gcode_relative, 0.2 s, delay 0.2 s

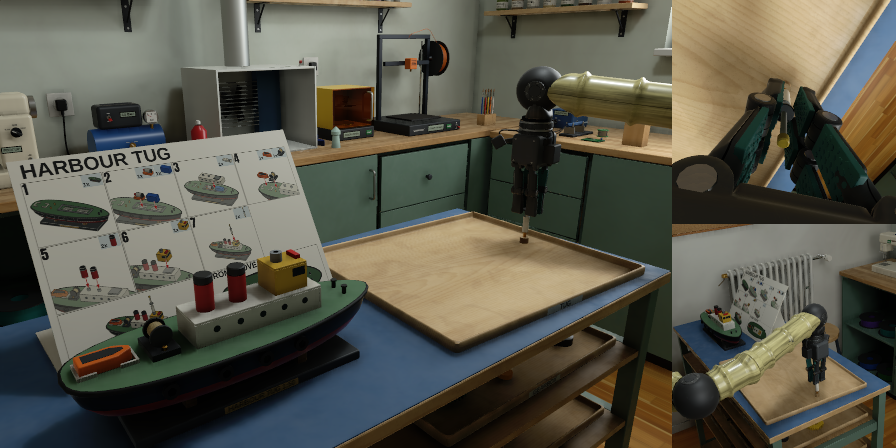R 606 -796 87, 0 0 -100, -25 -97 0, 13. Camera 363 333 407, 50 -80 -31, -85 -53 -1

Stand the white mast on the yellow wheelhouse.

G91 G1 X4.5 Y19.3 Z15.7 A0.1 B0.1 C2.8 S0.0
